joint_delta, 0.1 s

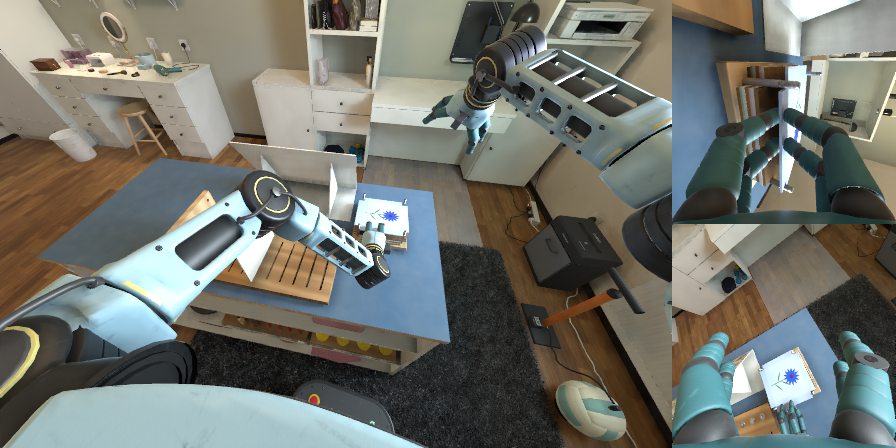R joints 103 13 -92 50 -103 67 -24, 732 -100 1156, 62 4 -79, -33 -89 -30, 112, tips 19 -66 131, 19 66 131, -19 66 131, -19 -66 131. L joints 82 1 -135 79 -164 71 132, 602 38 856, 90 10 -42, 41 4 91, 0, tips 19 6 130, 19 -8 131, -19 -8 131, -19 6 130. Torso joints 729. Base. Head 17 50. Camera 129 22 1431, 62 19 -76, 29 -96 0

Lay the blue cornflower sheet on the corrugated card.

R500500500499500500500500t500500500i500500500m500500500r500500500 L500501501500502498499500t500501501i500498500m500499500r500502500 B500500500
